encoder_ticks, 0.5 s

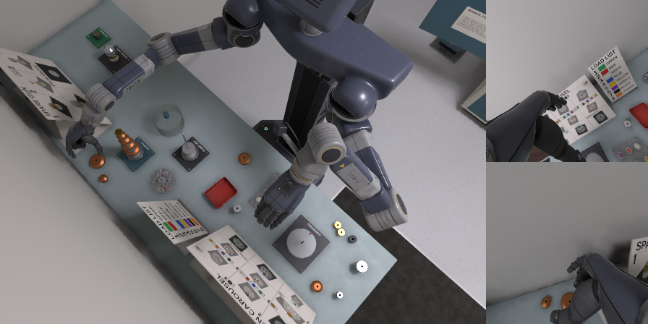R joints 42 69 -59 62 41 -65 59, 706 -339 167, 26 33 -91, 77 -64 -1, 52, tips 15 1 124, 15 92 126, 6 44 74, -10 40 66, -22 39 60. L joints 55 98 -36 104 82 -115 43, 427 247 411, 0 0 -100, -100 0 0, 96, tips 15 12 123, 21 -106 124, 4 -106 125, -13 -107 122, -28 -104 102. Torso joints 598. Base. Camera 633 339 1300, -23 -24 -94, -71 71 0
2529,2835,1375,2758,2516,1314,2722,52,15,1,124,15,92,126,6,44,74,-10,40,66,-22,39,60,2671,3162,1635,3234,2976,735,2539,96,15,12,123,21,-106,124,4,-106,125,-13,-107,122,-28,-104,102,598,0,0,2048

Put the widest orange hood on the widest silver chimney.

2536,2764,1370,2660,2512,1446,2645,52,15,1,124,15,92,126,6,43,74,-10,40,65,-21,39,60,2671,3162,1634,3233,2976,735,2539,96,15,12,123,21,-106,124,4,-106,125,-13,-107,122,-28,-104,102,598,0,0,2048
